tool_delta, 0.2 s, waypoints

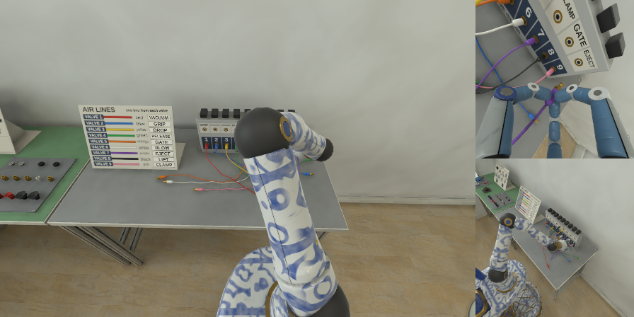R 244 579 599, -1 66 75, 88 -35 33, 9, tips 0 -15 132, 8 4 130, -12 7 132. Base. Head 0 48. Camera 1595, 0 74 67, 100 0 0

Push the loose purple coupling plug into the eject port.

R511511533497500500491t500510492i499499501m512489487 B500500500
